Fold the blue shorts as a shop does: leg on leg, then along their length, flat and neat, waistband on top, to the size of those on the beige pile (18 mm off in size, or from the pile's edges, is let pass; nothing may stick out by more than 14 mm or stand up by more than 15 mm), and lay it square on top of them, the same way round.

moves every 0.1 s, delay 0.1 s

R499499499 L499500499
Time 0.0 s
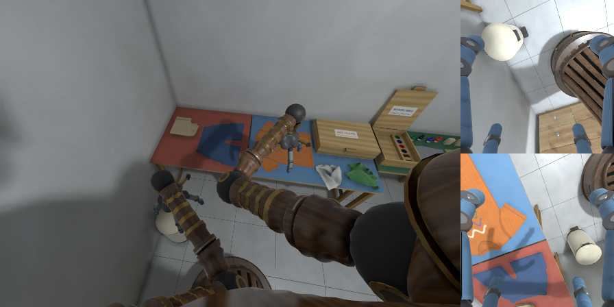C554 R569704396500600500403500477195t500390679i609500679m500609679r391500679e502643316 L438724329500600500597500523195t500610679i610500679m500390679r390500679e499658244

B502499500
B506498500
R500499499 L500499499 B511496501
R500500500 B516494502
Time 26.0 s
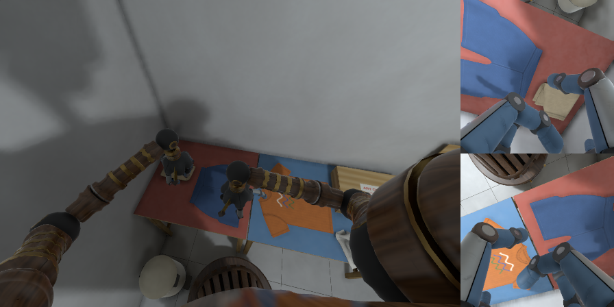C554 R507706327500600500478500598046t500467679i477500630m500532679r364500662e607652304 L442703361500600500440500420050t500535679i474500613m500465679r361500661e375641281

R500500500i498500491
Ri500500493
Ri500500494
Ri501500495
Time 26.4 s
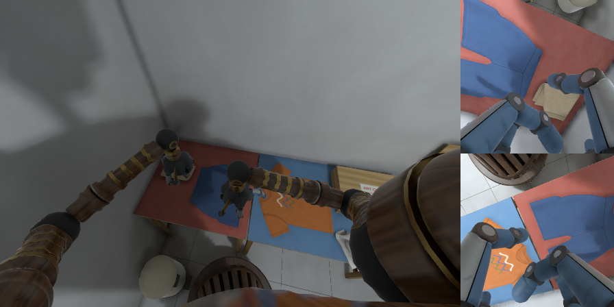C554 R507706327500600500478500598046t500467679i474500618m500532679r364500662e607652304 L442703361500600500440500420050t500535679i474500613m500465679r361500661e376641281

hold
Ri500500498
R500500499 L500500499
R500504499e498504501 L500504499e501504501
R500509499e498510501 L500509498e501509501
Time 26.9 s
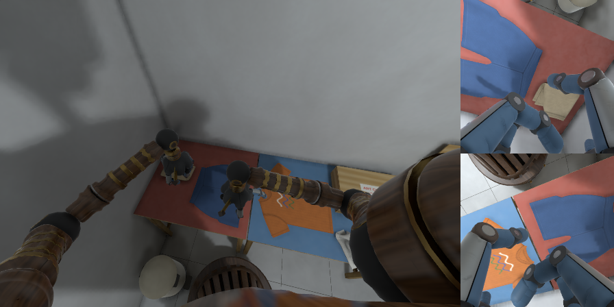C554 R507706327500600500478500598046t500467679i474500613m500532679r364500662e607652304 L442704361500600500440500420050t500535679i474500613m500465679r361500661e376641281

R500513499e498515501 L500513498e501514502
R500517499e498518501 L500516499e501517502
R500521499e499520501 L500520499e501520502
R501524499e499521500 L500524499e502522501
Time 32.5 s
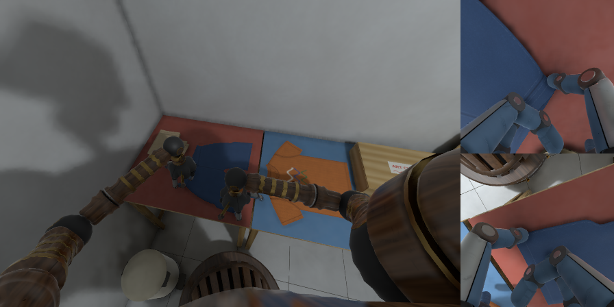C554 R506718328501600501477500597045t500468679i474500613m500532678r364500662e606653303 L444718365500600500447500415049t500535679i474500613m500466678r361500661e382646281

Lt500492500m500507501
hold
Rt500501500
hold
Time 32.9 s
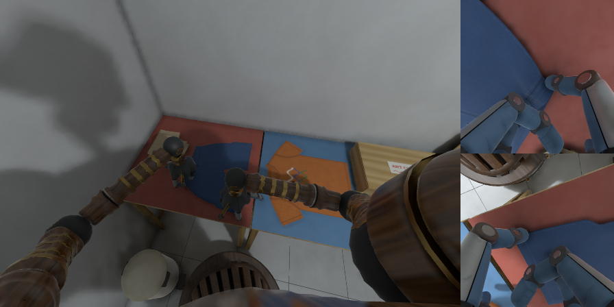C554 R506718328501600501477500597045t500468679i474500613m500532678r364500662e606653303 L444718365500600500447500415037t500528679i474500613m500472679r361500661e382646281

hold
hold
Rt500499501
Lt500499499
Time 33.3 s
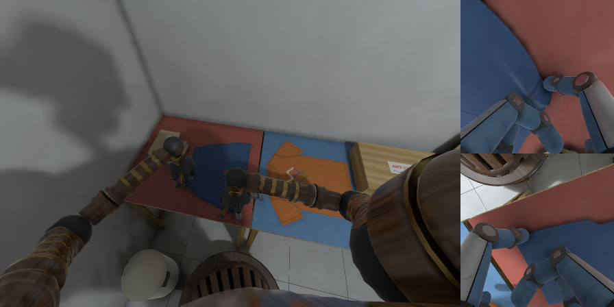C554 R506718328501600501477500597044t500468679i474500613m500532678r364500662e606653303 L444718365500600500447500415034t500527679i474500613m501474678r361500661e382646281

Rt500498501 Lt500498498
Rt500497500
hold
Rt500496500
Rt500504501m500496501
Rt500510501
Rt500512501
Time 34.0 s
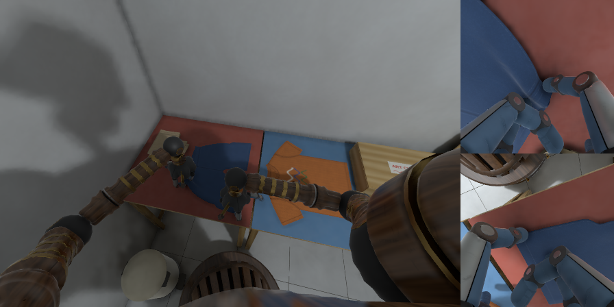C554 R506718328501600500477500597042t500468679i474500613m500530678r364500662e606653303 L444718365500600500447500415032t500525677i474500613m501474678r361500661e382646281

Rt500513499
Rt500509498
Rt500501498
Rt500493499
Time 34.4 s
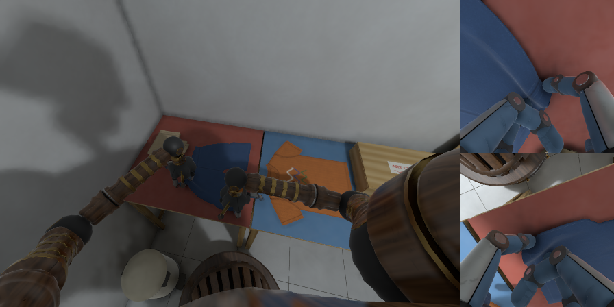C554 R506718328500600501477500597025t500483678i474500613m501528678r364500662e606653303 L444718365500600500447500415032t500525677i474500613m501474678r361500661e382646281

R500502499t500492500
Rt500496499
R500502499499500500500
hold
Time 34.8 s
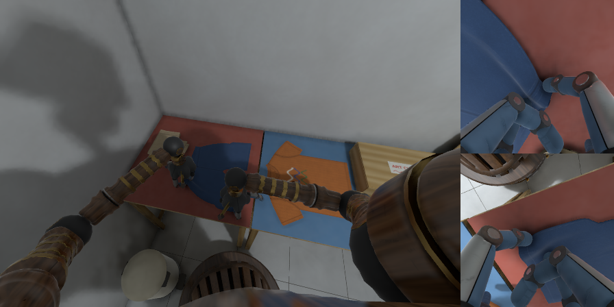C554 R506718328500600501477499597032t500476677i474500613m500527678r364500662e606653303 L444718365500600500447500415032t500525677i474500613m501474678r361500661e382646281

hold
hold
Rt500499501 Lt500495500m499504501
hold
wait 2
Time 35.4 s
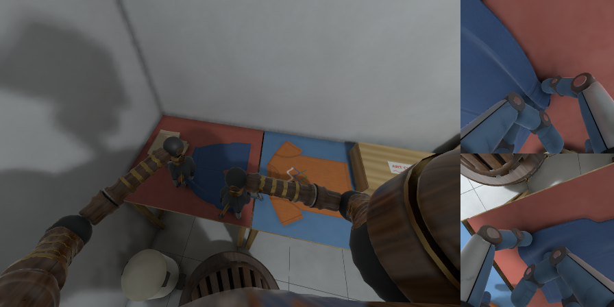C554 R506718328500600501477499597033t500475677i474500613m500527678r364500662e606653303 L444718365500600500447500415025t500522678i474500613m501477678r361500661e382646281

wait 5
Rt500505500m500495501
hold
hold
hold
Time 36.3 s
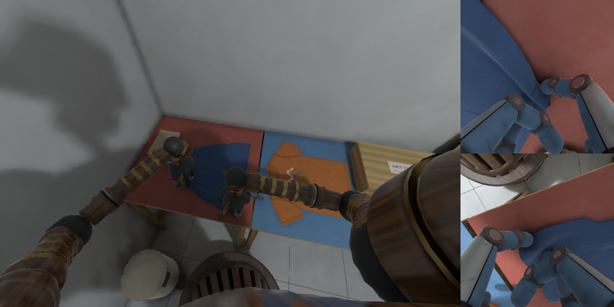C554 R506718328500600501477499597026t500478678i474500613m501524679r364500662e606653303 L444718365500600500447500415022t500521677i474500613m501479678r361500661e382646281

hold
Rm499500500
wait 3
Lt500492500m499507500
hold
hold
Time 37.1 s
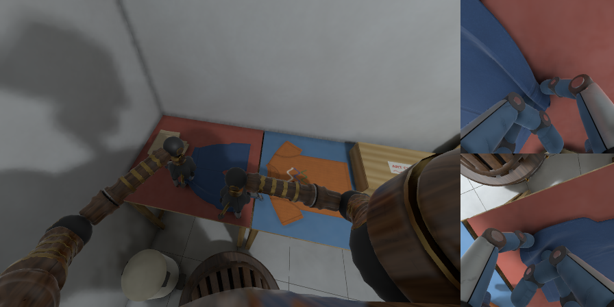C554 R506718328500600501477500597023t500480678i474500613m501522678r364500662e606653303 L444718365500600500447500415018t500519678i474500613m501481678r361500661e382646281

Lt500498500m499501501
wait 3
Lt500499499
hold
hold
Rt500508500m499492500
hold
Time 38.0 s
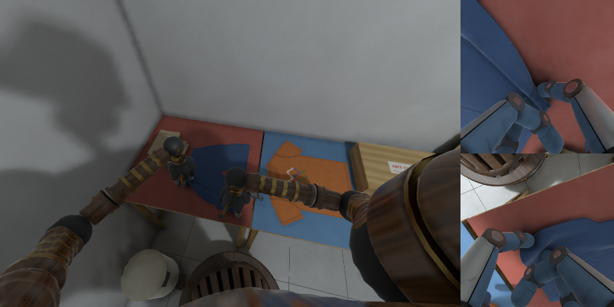C554 R506718328500600500477500597023t500480678i474500613m501522678r364500662e606653303 L444718365500600500447500415007t500513678i474500613m501487678r361500661e382646281

Rm499493500
Rt500501500m499497501
hold
Rt500500499
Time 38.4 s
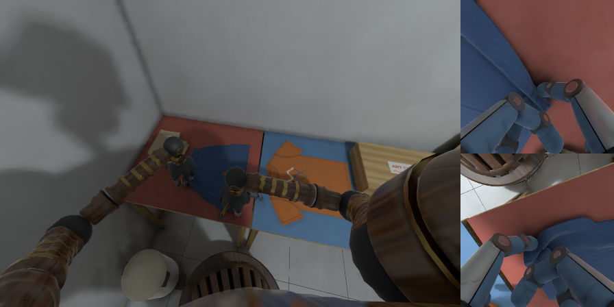C554 R505718329500600500477500597008t500487678i474500613m501515679r364500662e606653303 L444718365500600500447500415007t500513678i474500613m501487678r361500661e382646281

hold
hold
Rt500501500
hold
hold
Lt500487496m499512495
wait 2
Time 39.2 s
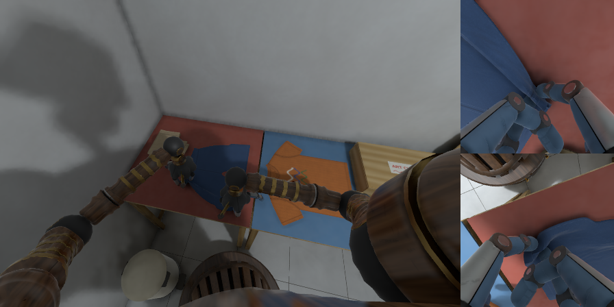C554 R505718329500600501477499597007t500488677i474500613m501514679r364500662e606653303 L444718365500600500447500415003t500511678i474500613m501488678r361500661e382646281

Lt500491495
hold
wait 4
Rt500512495m499487493
hold
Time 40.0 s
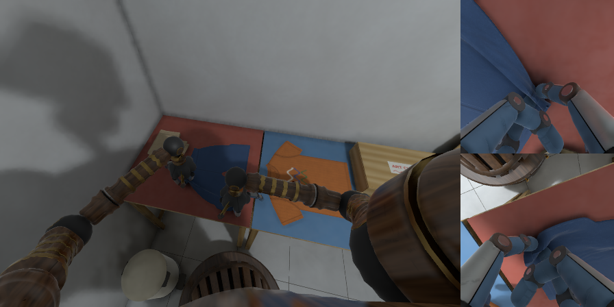C554 R505718329500600501477499597006t500488677i474500613m501514679r364500662e606653303 L444718365500600500447500415003t500510679i474500613m501488679r361500661e382646281

hold
Rt500507497
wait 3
Rt500507496
hold
hold
R501497499 L500499499500499500500
R501492499499501500500 L500496500e499496504
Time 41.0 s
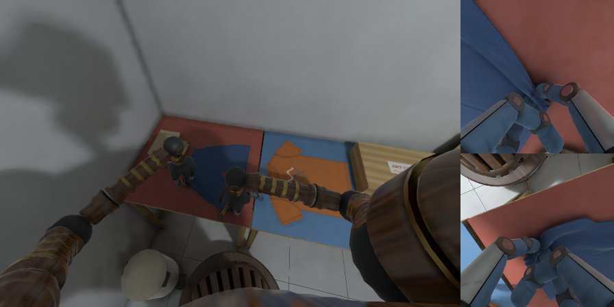C554 R505718329500600500477500597002t500492677i474500613m502513679r364500662e606653303 L444718365500600500447500415003t500510679i474500613m501488679r361500661e382646281

R501487500499503500500 L500494500500498501500
R500484500500503500500 L500491500500497501500
R500482501500504500500 L500490501500497501500
R501481503499505500500 L500489501499497501500
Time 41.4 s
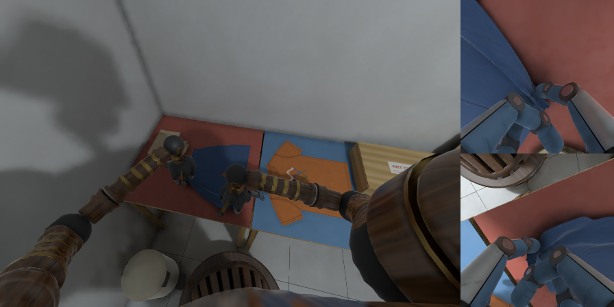C554 R506713328500600499480500598002t500492677i474500613m502514679r364500662e606653303 L444716365500600500450499414003t500510679i474500613m501487679r361500661e381645282

R502478506499505500500e498495511 L500488502499496501500
R502476508499505500500e502486523 L501487504499496501500
R503475512499505499500e504478531 L502487505499495501500
R503475514499506500500e506472535 L502487506500495501500
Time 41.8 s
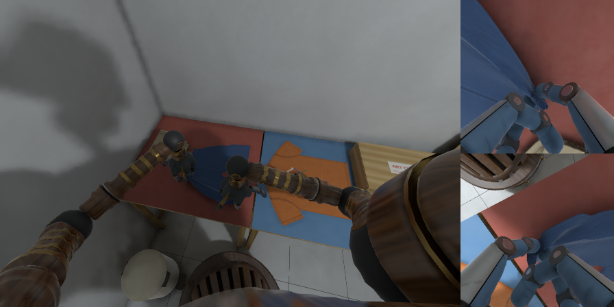C554 R507704331500600498488502599002t500492677i474500613m502514679r364500662e606651307 L444711366498600498454498411003t500510679i474500613m501487679r361500661e382644285

R504475517499507500500e508467536 L502487507500495502500
R505475521499507500500e508464536 L502487509499495502500
R505476524499507500500e508461535 L502488510499495501500
R505478526498507500500e506469526 L502488511500494501500
